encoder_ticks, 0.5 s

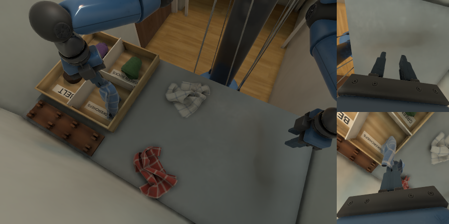R joints 13 19 93 0 -112 -67, 528 -315 269, 0 0 -100, -81 59 0, 2. L joints 18 -8 110 0 -103 -107, 371 312 186, 0 0 -100, 100 3 0, 36. Torso joints 836. Base. Camera 665 47 731, -31 -22 -93, -49 87 -4
2190,2259,3111,2048,774,1291,2,2256,1962,3304,2047,878,836,36,836,0,0,2048

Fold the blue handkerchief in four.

2193,2257,3096,2049,787,1287,1,2256,1962,3303,2047,878,836,36,836,0,0,2048
